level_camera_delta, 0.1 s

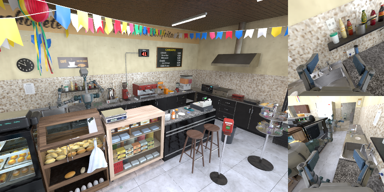R -1467 626 3428, -66 18 -73, -74 0 67, 96. L -1888 678 3085, -29 7 95, 89 38 24, 96. Base. Camera 1295, 0 27 96, 100 0 0

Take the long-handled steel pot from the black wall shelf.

R500500500 L500500500 B503546511
